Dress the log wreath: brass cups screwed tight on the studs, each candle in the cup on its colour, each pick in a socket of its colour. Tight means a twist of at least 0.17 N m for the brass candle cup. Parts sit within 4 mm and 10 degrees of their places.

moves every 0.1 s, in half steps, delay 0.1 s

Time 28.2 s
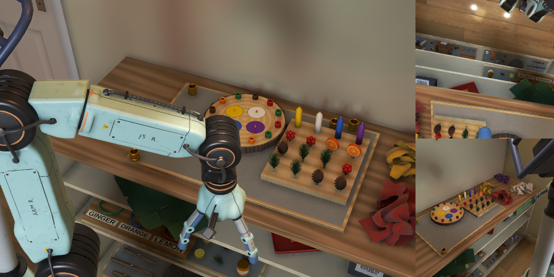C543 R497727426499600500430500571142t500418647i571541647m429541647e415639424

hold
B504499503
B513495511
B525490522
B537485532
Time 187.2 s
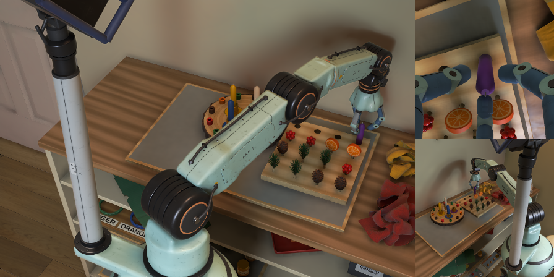C543 R607789572502600502529501404033t500475647i521512646m479512647e541711514

hold
hold
Rt500505500i496498500m504497500
hold
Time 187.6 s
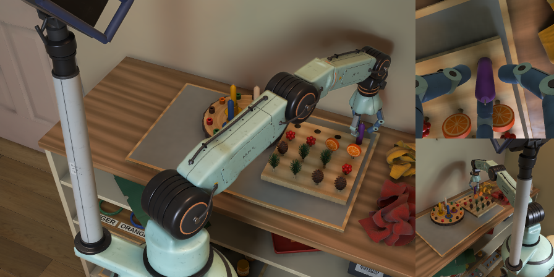C543 R607791572503600502530501405033t500475647i521512646m479512647e541711515

R498500500t500505500i496498500m505497500
Rt500505500i496498500m505497500
Rt500505500i496498500m505497500
Rt500505500i496498500m505497500
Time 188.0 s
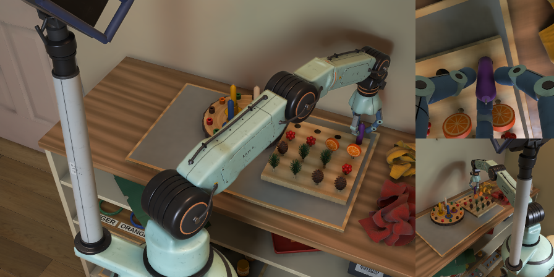C543 R607791572503600502530501405020t500482647i517510646m485509647e541711515

Rt500505500i496498500m505497500
Rt500503498i496497498m505497497
Rt500509495i488493493m513493492
Rt500515491i480488487m520489486
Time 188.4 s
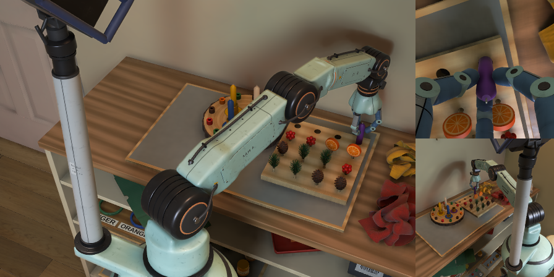C543 R607791572503600502530501405016t500485647i515509647m487507647e541711515

Rt500517491i479488487m521488486
hold
hold
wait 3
R500496500
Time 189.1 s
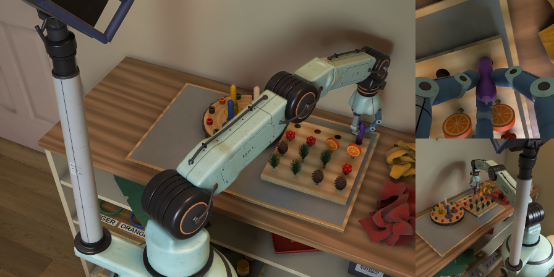C543 R607791572503600502530501405013t500486646i514508646m488507646e541711515

R500480500
R496460499
R473450506500496500500
R443448515500492500500
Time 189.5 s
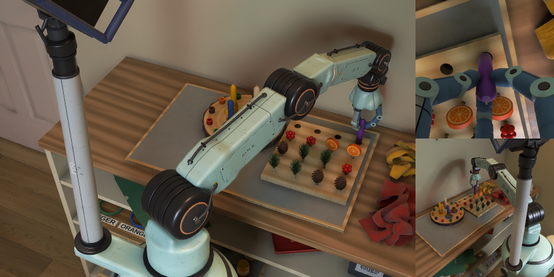C543 R606785572503600502530501405013t500486646i514508646m488507646e540708514

R418458521500488500500
R401472525500486500500
R395482526500484502500t500515492i479488486m521492487
R395484526500484502500t500512493m522498488
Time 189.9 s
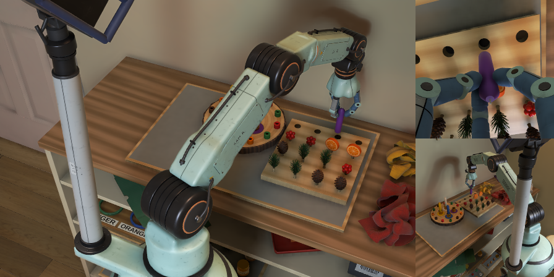C543 R587777577503600503539502408011t500489645i515510647m488499644e530690515

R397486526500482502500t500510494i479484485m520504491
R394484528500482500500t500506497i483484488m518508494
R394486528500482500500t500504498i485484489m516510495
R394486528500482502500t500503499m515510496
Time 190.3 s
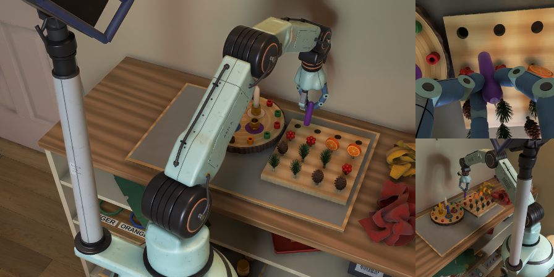C543 R567775582503600503550502413010t500491644i516511647m489498644e518678516

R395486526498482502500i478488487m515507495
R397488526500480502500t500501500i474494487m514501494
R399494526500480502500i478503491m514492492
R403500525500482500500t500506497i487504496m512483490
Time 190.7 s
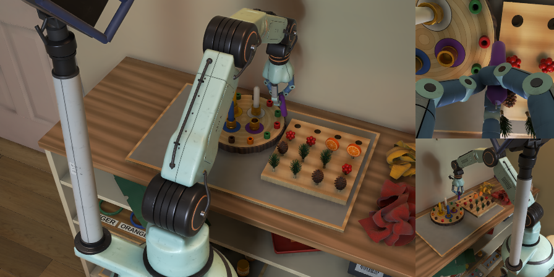C543 R541771589502600503563502423008t500493643i511495641m493515646e506671516

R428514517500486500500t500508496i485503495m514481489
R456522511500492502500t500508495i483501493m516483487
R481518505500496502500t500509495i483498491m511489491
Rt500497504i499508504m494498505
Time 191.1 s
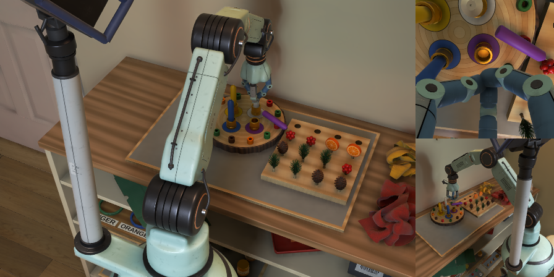C543 R527775592501600503570501428000t500495643i510498642m499506642e499670518

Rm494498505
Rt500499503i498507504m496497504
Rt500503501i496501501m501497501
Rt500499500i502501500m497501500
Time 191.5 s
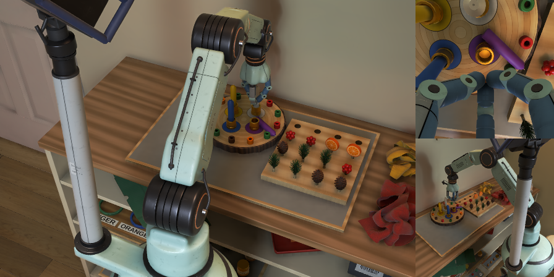C543 R527775592501600503570501429002t500492647i509505647m494505647e499671519

R504492499500486500500t500483500i512507500m485508500
R509482497500468498500t500482499i515509500m482509499
R513488496498444498500t500484499m485508500
R517504495498422498500
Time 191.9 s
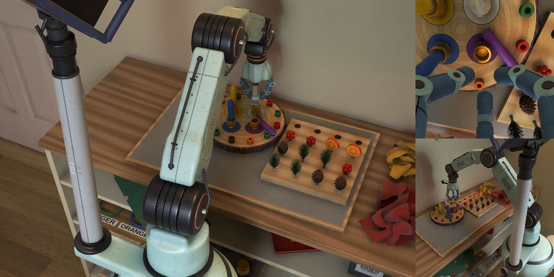C543 R528773592501600503578501438023t500479647i517510647m484510647e499670518

R517514497498410498500t500497500
R514514498498408498500
R512514498498408498500
R511514496499408496500
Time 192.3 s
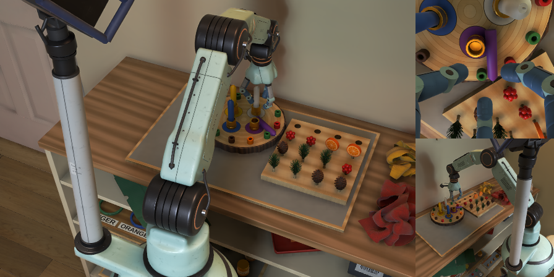C543 R531775591501600503600499497039t500472646i524514647m476514647e501671518

R511514496499406496500
R511514498498406498500
R511514498498408498500
R509514497498408498500
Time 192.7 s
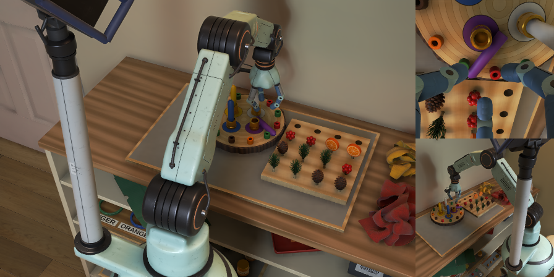C543 R534778590501600502572498569040t500472646i524514647m476514647e503673519

R509514497498408498500
R508514499498408498500
R508514499498408500500
R509516497498410500500
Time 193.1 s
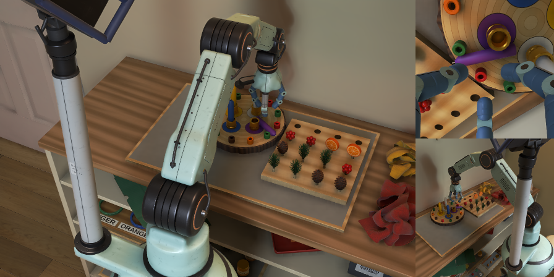C543 R536781590501600501511499599040t500472646i524514647m476514647e504675520

R509516497498410498500
R509518497500410498500
R509520497500408500500
R509522497498410500500
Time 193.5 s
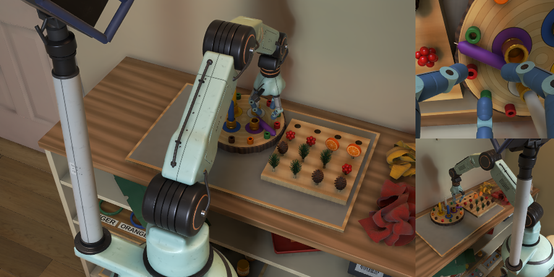C543 R538785589500600501445499584040t500472646i524514647m476514647e506677521

R504524499498430500500
R502528498500456500500
R502520500500480498500
hold
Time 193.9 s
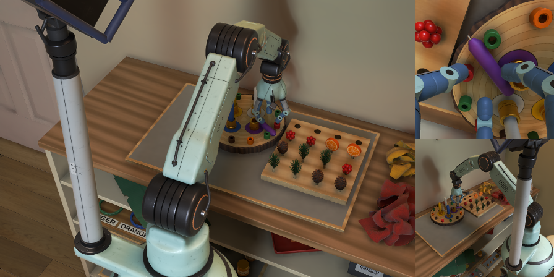C543 R538790589499600500415500553040t500472646i524514647m476514647e507680523

R498502500500500500500
hold
R500500500
R502510500
R504522501500498500500
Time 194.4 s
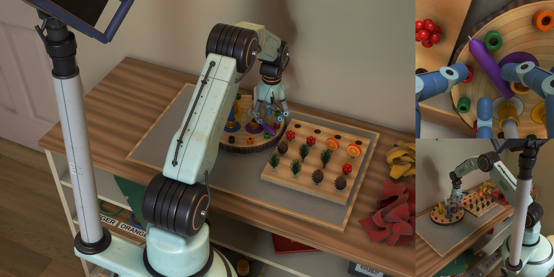C543 R539791589500600500414500551040t500472646i524514647m476514647e507680523

R504530501
R502532500500498500500
R500532500
R500530498500498500500
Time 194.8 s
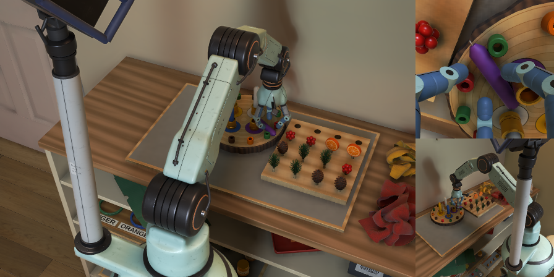C543 R539797589500600500413500549040t500472646i524514647m476514647e508684525

R500518500
hold
R500502500
hold
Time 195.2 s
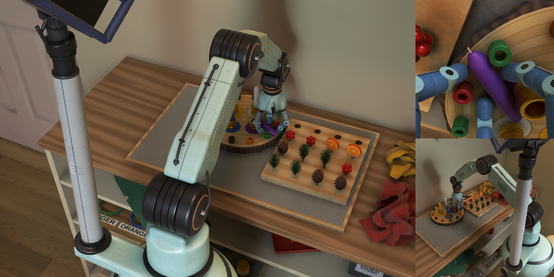C543 R539801589500600500413500549039t500472646i524514647m476514647e509686526

Rt500503500i497498500m503498500
Rt500505500i496498500m505497500
Ri495498500
Rt500505500i495498500m505497500
Rt500505500i495497500m505497500
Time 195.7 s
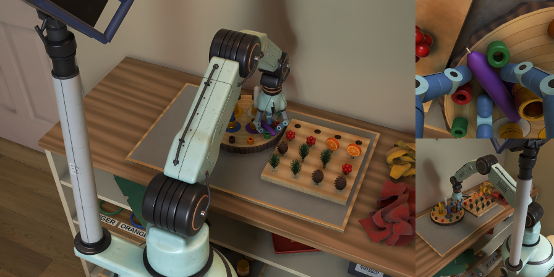C543 R539801588500600500413500549032t500477646i522512647m480511647e509686526

Rt500505500i494497500m505497500
Rt500505500m505497500
Rt500506500i493497499m505497500
Rt500506499i492496498m501500499
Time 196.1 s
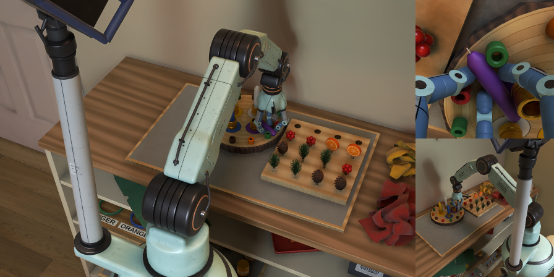C543 R539801588499600499413500549025t500480647i521512648m484509647e509686526

Rt500507499i496498498
Rt500508499
hold
Rt500508499i497498499
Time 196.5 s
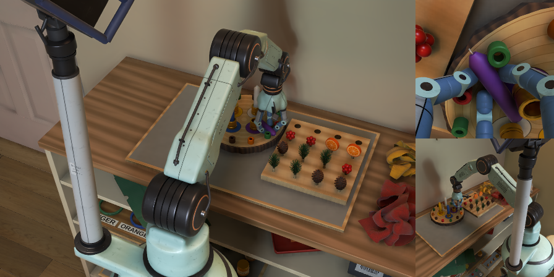C543 R539801588500600499413500549022t500485648i521513648m485508646e509686526

Rt500509499i498497499
Rt500509498
Rt500506497i496496498
Rt500508495i491493496m505497498
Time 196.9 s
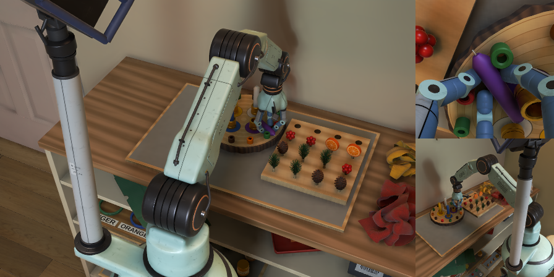C543 R540800588500600499413500549021t500488649i522514648m485509646e509686526

Rt500511494i486490494m510495496
Rt500513493i484489492m512493494
Rm508495495
hold
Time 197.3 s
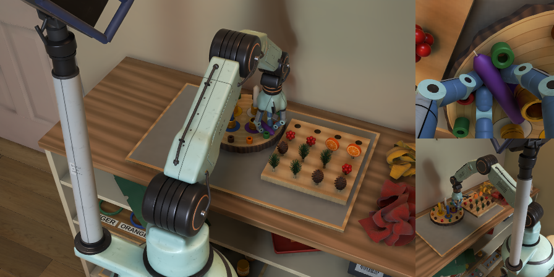C543 R539801589500600499413500549013t500490647i521514647m492503643e509686526

Rm504499498
hold
R500502500
R500486500
R500466502
R500444500
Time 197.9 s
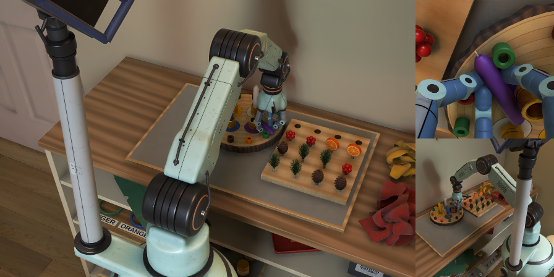C543 R539800589500600499413500549012t500491646i521515647m493502642e509685526

R500428500t500509496i487488494m503501499
R500422500t500507497i489489495m501502500
R500422500
R500424500
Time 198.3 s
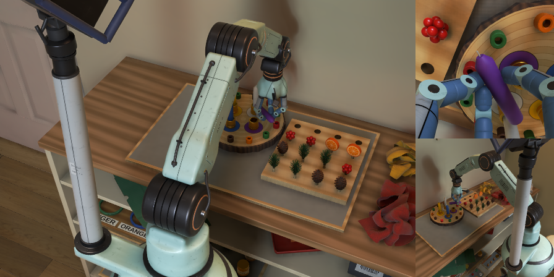C543 R539788589500600500413500549012t500491646i520515647m492503642e507678522

R500424500
R500438500
R500452500
R500472500
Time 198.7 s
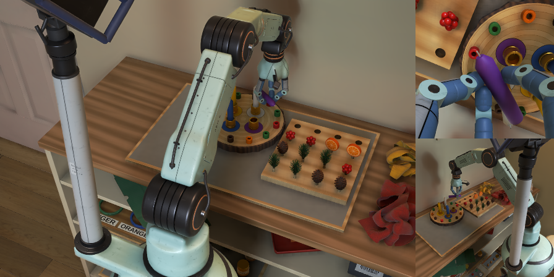C543 R539770589500600500413500549013t500491647i521516648m492503643e505672517

hold
hold
R496500501489494492500
R491498505479490482500
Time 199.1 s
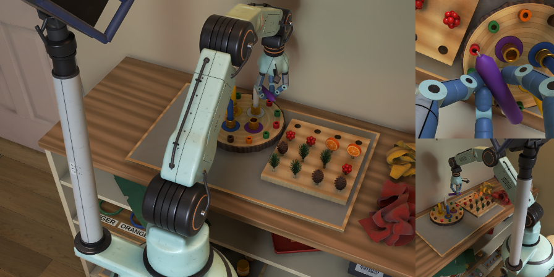C543 R539766589500600500413500549013t500491647i521516648m492503643e504671516

R489496506473490478500
R489496506474490476500
R491498503475488476500
R491498503475488476500
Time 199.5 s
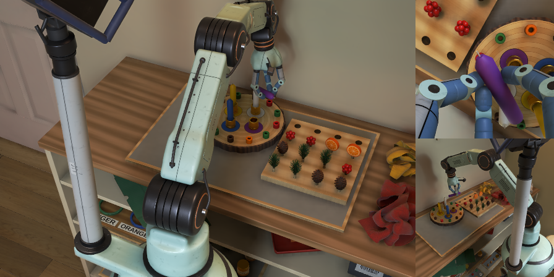C543 R538765589516597482411522540013t500491647i521516648m492503643e500676523

R489496504475488476500
R489498504478486474500t500508496i488488494m503501499
R489498502480484474500i486487493m505500498
R489498502480484474500i488488494m503501499
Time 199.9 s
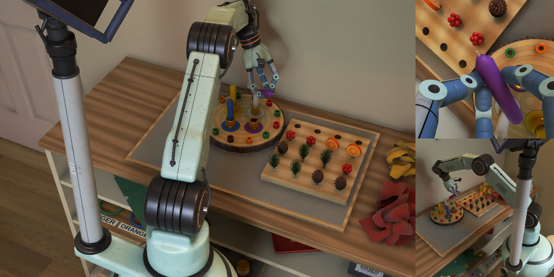C543 R536764590536588469414544525013t500491647i521515648m492503643e494682529

R489498502480484474500t500506497i489488495m502501500
R489498502482484475500
R491498503484482475500
R491498503484480475500
